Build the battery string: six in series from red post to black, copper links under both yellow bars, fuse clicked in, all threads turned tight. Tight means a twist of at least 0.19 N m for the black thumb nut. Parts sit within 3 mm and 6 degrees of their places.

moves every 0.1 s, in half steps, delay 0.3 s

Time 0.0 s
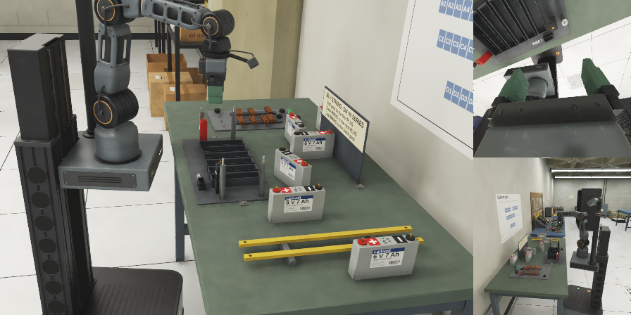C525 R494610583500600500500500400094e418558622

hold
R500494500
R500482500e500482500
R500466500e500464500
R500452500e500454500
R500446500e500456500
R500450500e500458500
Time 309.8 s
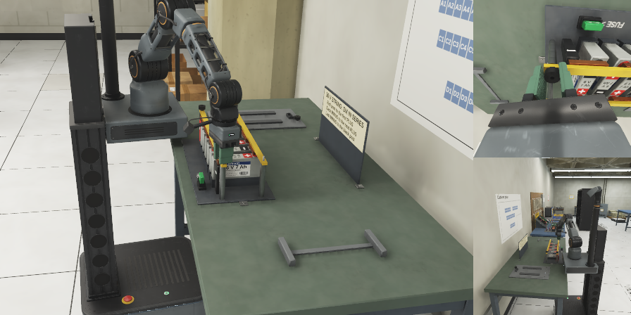C525 R501654572500600500475500597025e460562634

R502500501500564500500
R502500501500538500500
hold
hold
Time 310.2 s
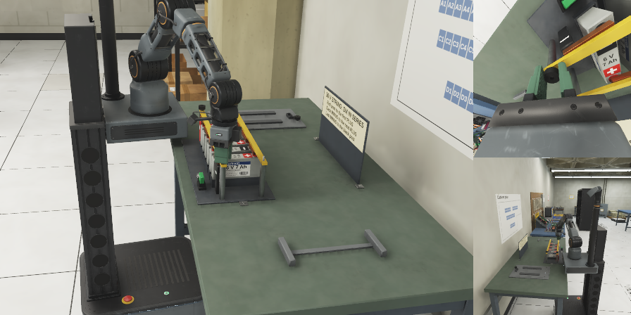C525 R501654572500600500533500594024e460562634

hold
R499500502500528500500
R499500502500550500500
R499500502500556500500
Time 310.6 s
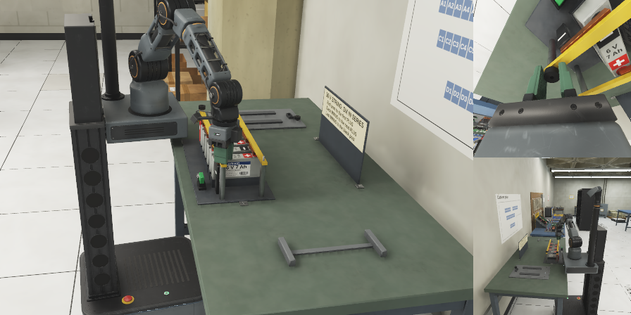C525 R501654572500600500538500592024e460562634

R499500502500550500500
R500500500500534500500
R500500500500516500500
hold
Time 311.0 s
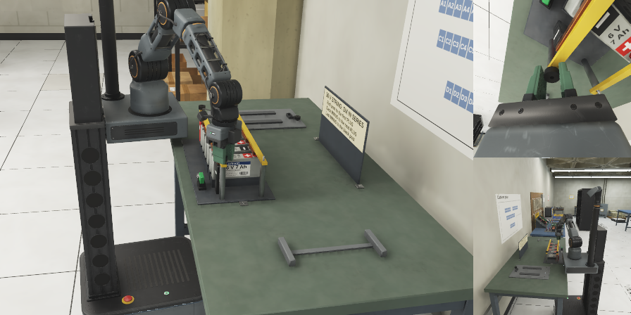C525 R501654572500600500570500572024e460562634

hold
R499500502500500500510
R499500502500500500509
hold
R500500500
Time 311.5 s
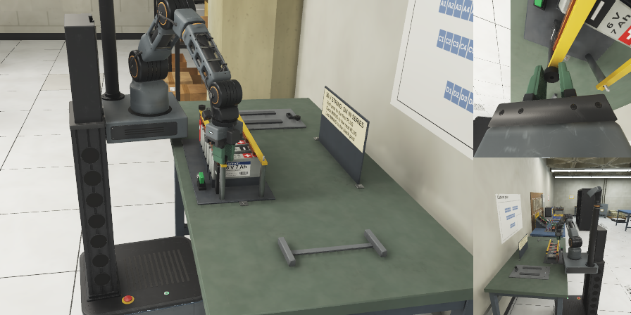C525 R501654572500600500572500569024e460562634

hold
R500496500
R500490500500500500505
R501474502500498500500
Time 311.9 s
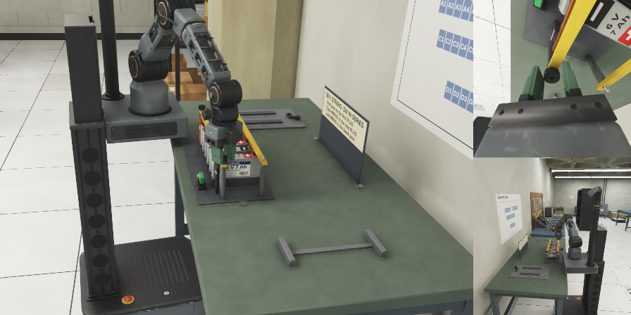C525 R501654572500600500572500569033e460562634

R504460507500496500500
R512450524500488500500
R519452543500478500500
R529466566500464500500
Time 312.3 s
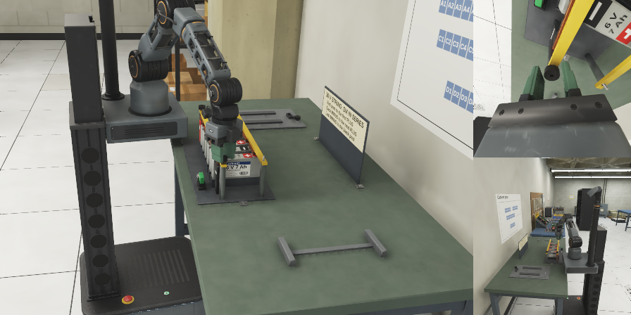C525 R501649572500600500571500570033e459560636

R536484585500454500500
R543498597500448500500
R547504600500446500500
R546508602502446501500
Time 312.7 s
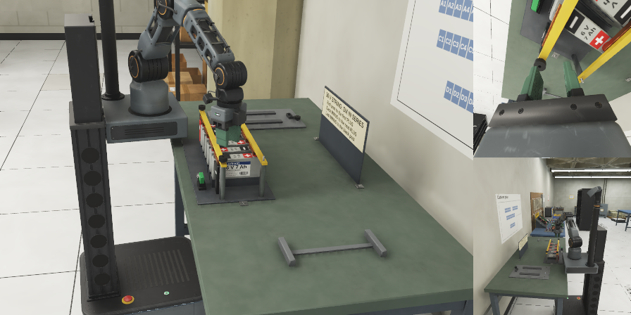C525 R507642586500600499553500585038e459553645

R544508602502446501500
R546510602502446501500
R546510602500446500500
R546510602500446500500
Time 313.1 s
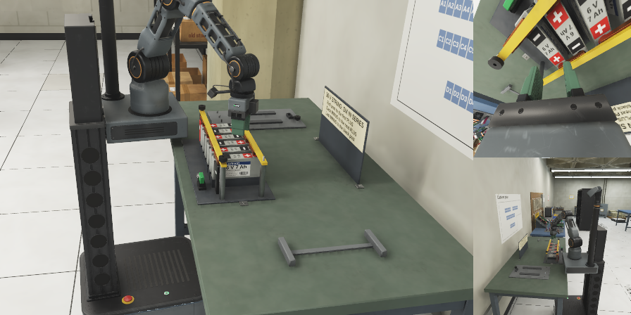C525 R516643607500600500515500599038e461549655

R546510602502446499500
R547512600502446499500
R547514600502446501500
R547518600500446500500
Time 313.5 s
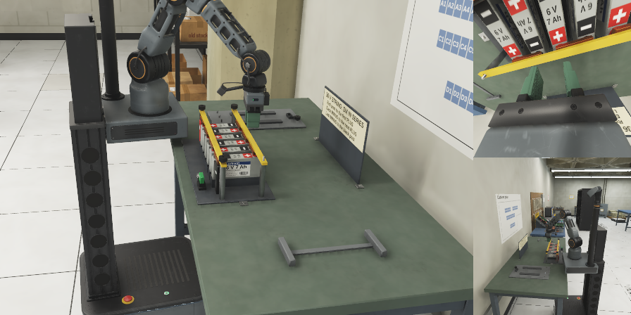C525 R524645627500600499481501598038e463548663

R545522600500446500500
R545524600502446501500
R547524598502446499500
R547524598501448498500
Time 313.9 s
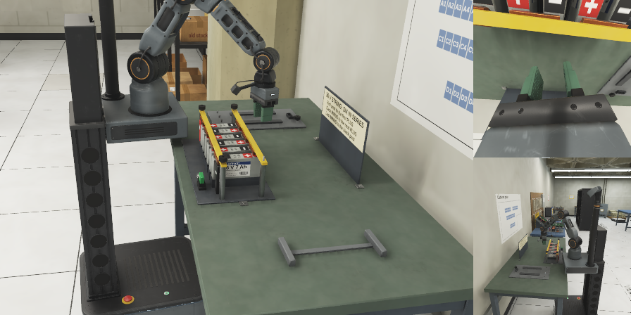C525 R533648648500600499444501583038e469549670

R545524598500448500500
R545524600502446501500
R545524600502446501500
R547524600501446498500
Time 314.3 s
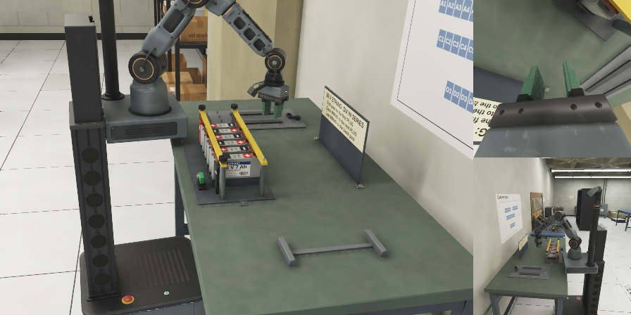C525 R543653670500600500416500555038e476553678

R547524600501446498500
R547524600502448501500
R545524598502448501500
R547524600500446500500
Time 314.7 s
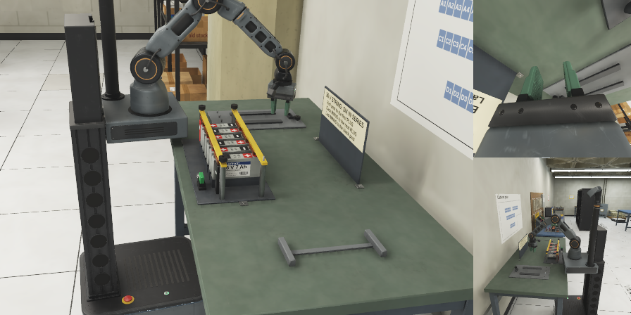C525 R553659694500600500401500512038e484560687

R545524600500446500500
R547524600501446498500
R547526598502448499500
R544526593502450501500
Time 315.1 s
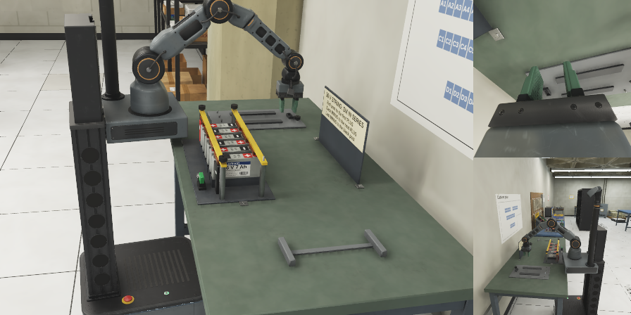C525 R562664715499600500404499473038e492570697

R539528584500454500500
R531528567501464498500
R524524548501474498500
R513516527500486500500
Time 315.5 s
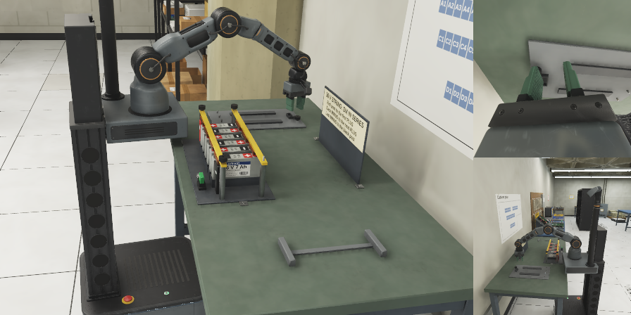C525 R570670735499600500420499440038e498587707

R507508510500494500500
R503504503
hold
hold
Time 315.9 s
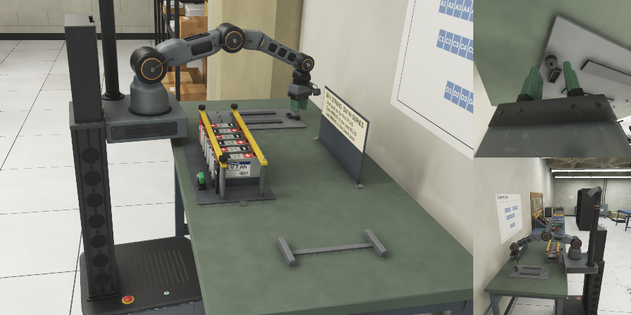C525 R573674743499600499428499431038e500597711

hold
hold
hold
R498502499502494501500
R498504499502486501500
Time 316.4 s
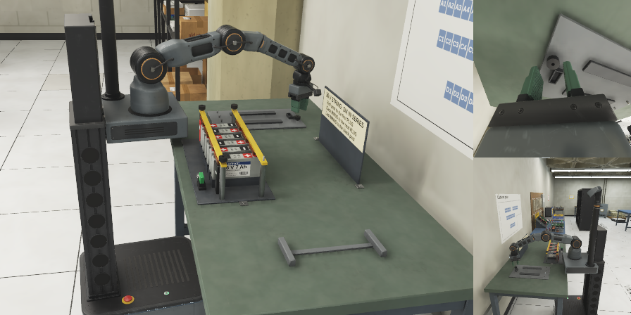C525 R574674743500600500428500430038e500597711

R498510499500480500500
R498516499500476500500
R498522501500478500500
R498526499500482500500
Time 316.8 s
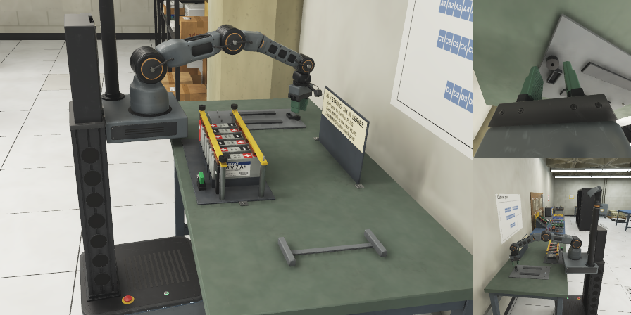C525 R573675743500600500435500424038e500597711

R500530500
R500530500500496500497
R500522500
R500510500
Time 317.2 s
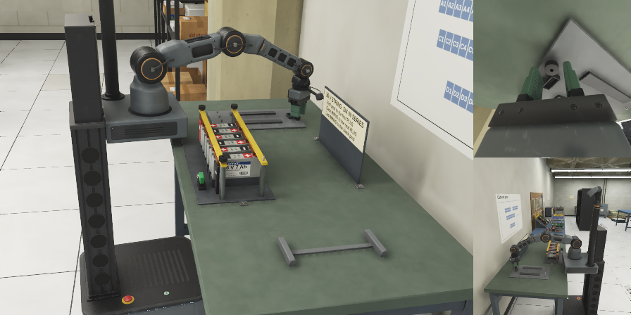C525 R573680743500600500445500417038e500600711

hold
hold
R500500500500502500465
hold
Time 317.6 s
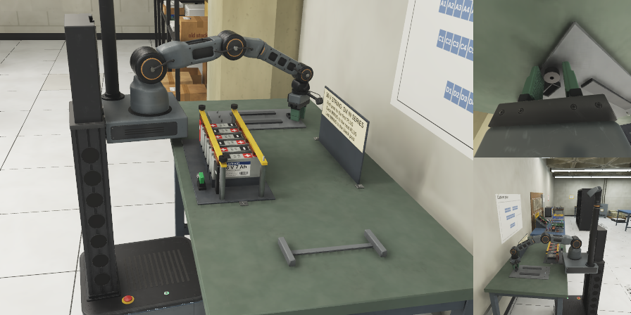C525 R573683743500600500445500416035e501602711

hold
hold
hold
hold
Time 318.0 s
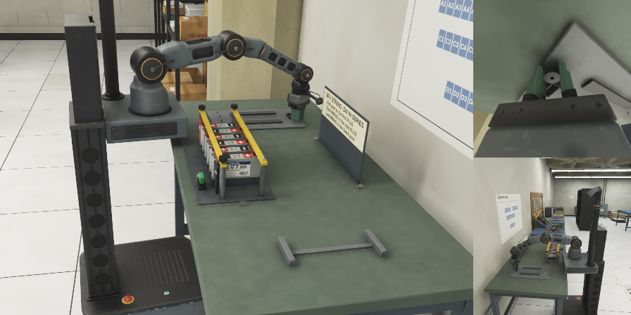C525 R573683743500600500445500417025e501602711

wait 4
R498500499
hold
hold
hold
R500496500
R500490500
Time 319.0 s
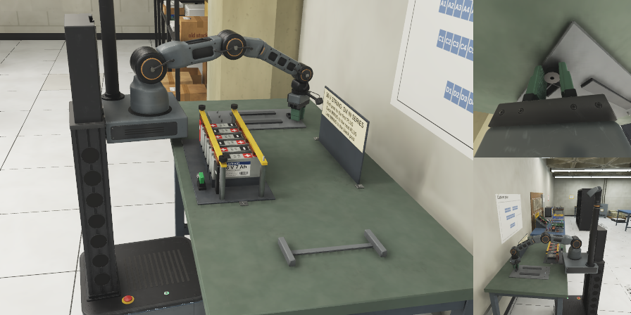C525 R573683743500600500445500417025e501601711

R499474498500498500500
R498458493
R492444475501494498500
R488442455500490500500
R481452433500484500500
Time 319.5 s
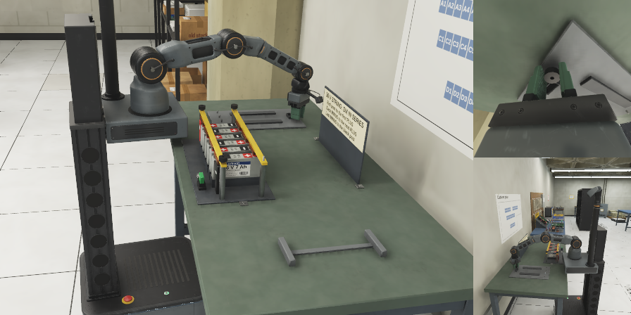C525 R573678742500600500446500416025e500597711

R476464414499480502500
R472474401499478502500
R469476394500476500500
R469480394500476500500
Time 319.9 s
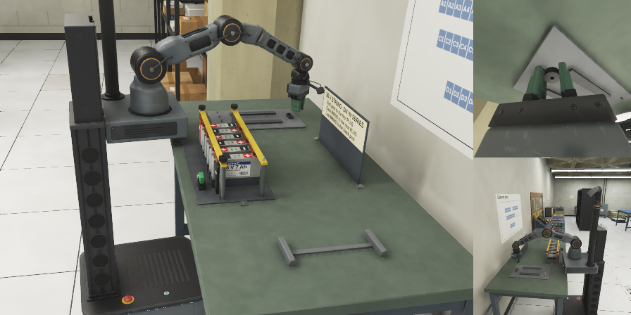C525 R570669731500600500453501412025e497582704

R469480394500476500500
R469480394498476501500
R469480394498476501500
R469480394499474502500
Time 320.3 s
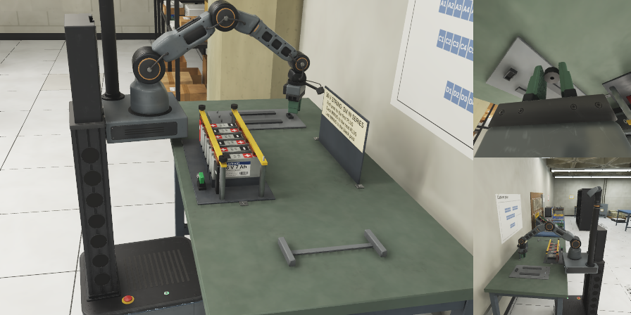C525 R564664709500600501469501405025e492569692

R471480394500474500500
R471480394500476500500
R469480394498476499500
R469480394498476501500
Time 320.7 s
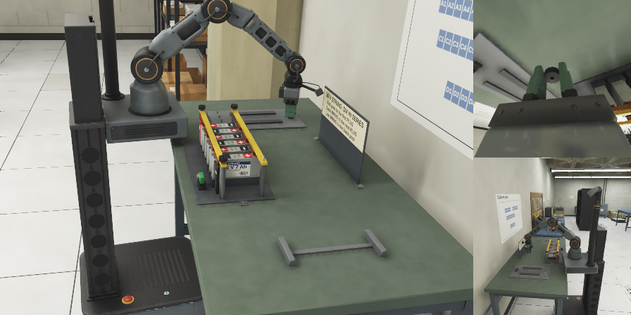C525 R557659684500600501490501401025e487562682

R469480394499476502500
R471478394500476500500
R471480394500476500500
R471480396498474499500
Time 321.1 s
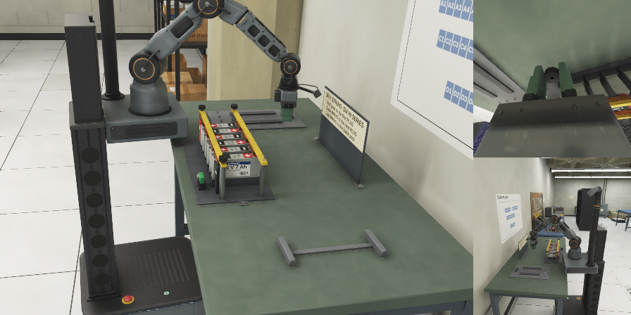C525 R552655661500600500507500400025e482558672

R469480394498474499500
R469478394500476500500
R471480394499476502500
R471482394499476502500
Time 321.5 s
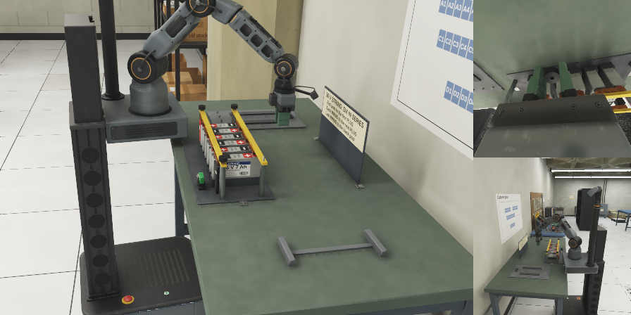C525 R546651641501600500523500403025e477557663

R471480394498476499500
R469480394498476499500
R469480394500474500500
R471482394500474500500
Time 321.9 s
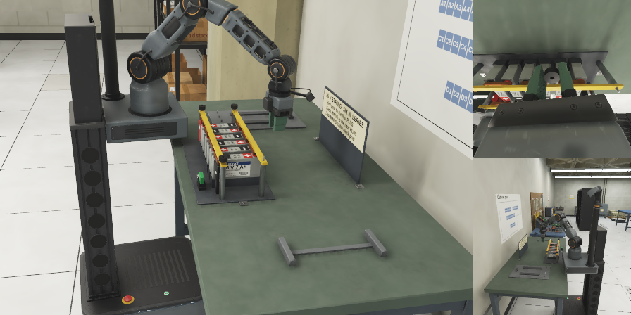C525 R541647618500600501540501408025e475558654

R471486396500476500500
R474498408498478499500
R477512419498482499500
R484524439500486500500
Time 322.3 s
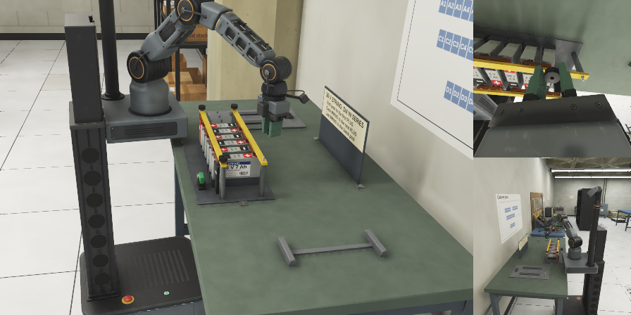C525 R535643596500600501556500417025e473563644

R490528462500492500500
R495520482498496499500
R498510493
hold
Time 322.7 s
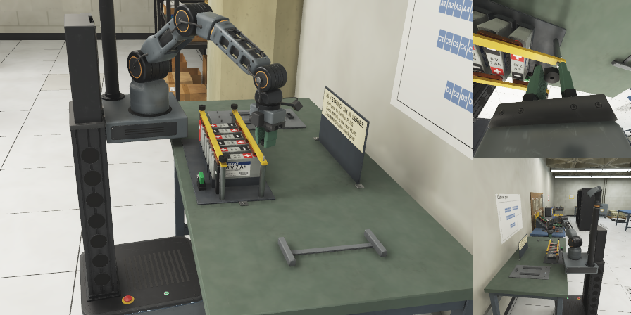C525 R531646580500600501566500425025e473570636

R500504500
hold
hold
hold
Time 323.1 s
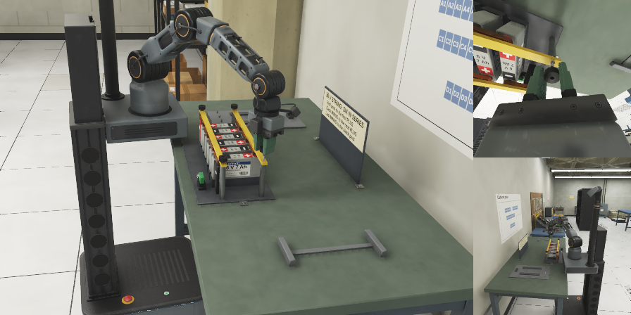C525 R530648578501600500567499426025e473570636

hold
R500498500
R502498501
hold
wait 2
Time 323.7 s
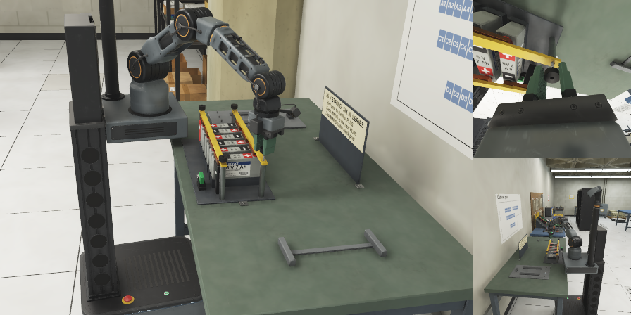C525 R530648578501600500567499426025e474571636

R500502500
R498504499502500501500
R498510499
R500514500
R500514500
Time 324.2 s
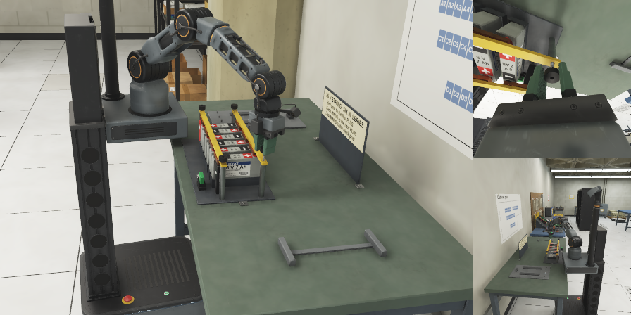C525 R530649579500600500567500426025e474571635

R500512500
R500512500
R500512500
hold
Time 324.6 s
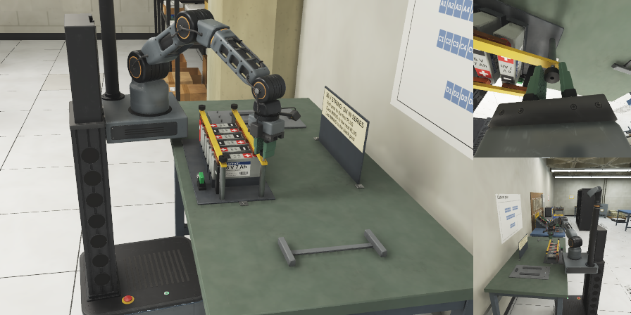C525 R530652578500600501567500426025e474572635

R500502500
hold
hold
hold
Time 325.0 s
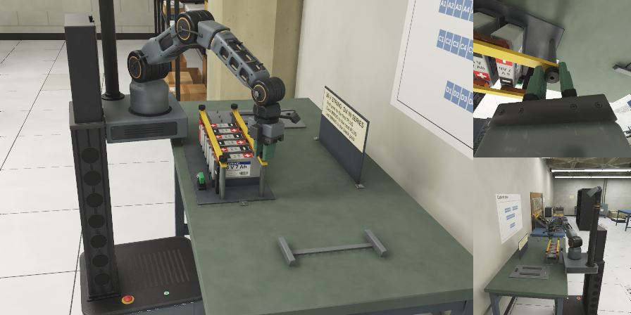C525 R530653579500600501567500426025e474572635

R500502500500520500500
R500502500500544500500
R500502500499570502500
R500502500499590502500
R501502498500600500500
R501502498500602500500
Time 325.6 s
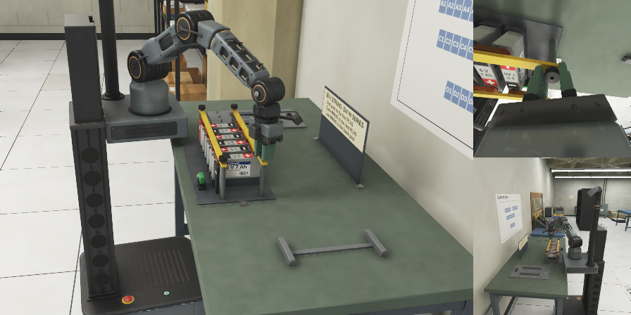C525 R530653578500600500535500406025e474573635

R501502498499602502500
R501502498499602502500
R501502498500602500500
R501502498500602500500
